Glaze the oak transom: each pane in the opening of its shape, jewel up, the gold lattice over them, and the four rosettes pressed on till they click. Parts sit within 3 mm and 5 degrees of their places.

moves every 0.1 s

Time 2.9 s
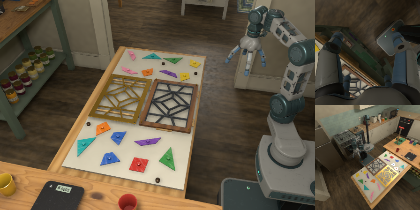C544 R614706543500600500482500402160t500407658i593500658m500593658r407500658e646650480

hold
R500497500
R500490500e500491500
R500482500e500482500
R500475500e499477500
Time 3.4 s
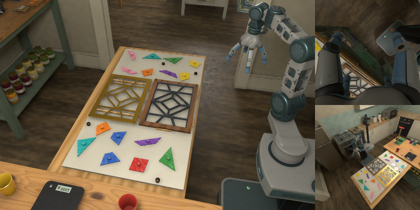C544 R614701543500600500482500402160t500407658i593500658m500593658r407500658e646646479

R500474500e499477499
R499476500e500477500
R500482500e501480502
R500491500e501489502
hold
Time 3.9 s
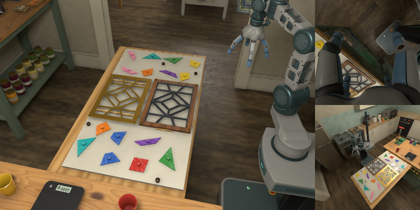C544 R614692543500600500482500402160t500407658i593500658m500593658r407500658e646636480

hold
hold
hold
B500500498
B500500493
B500500485
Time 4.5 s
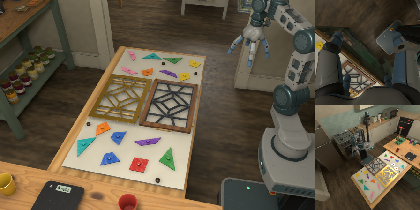C544 R614692543500600500482500402160t500407658i593500658m500593658r407500658e646636480

B500500475
R501500500 B500500467
B500500460
R501500500 B501500453
B501500446
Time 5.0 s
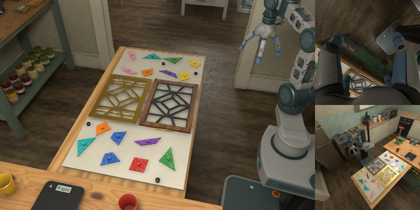C544 R632692549500600500467500406160t500407658i593500658m500593658r407500658e653636481

B500500440
R501500500 B500500435
B501500430
B501500426
R500500500 B500500422
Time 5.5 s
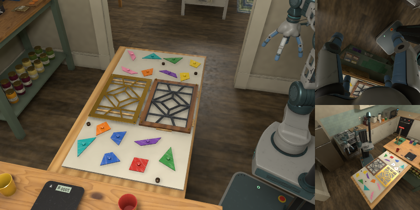C544 R664692552500600500443500418160t500407658i593500658m500593658r407500658e665636481

B500500420
B501500418
B501500418
B501500418
B500500420
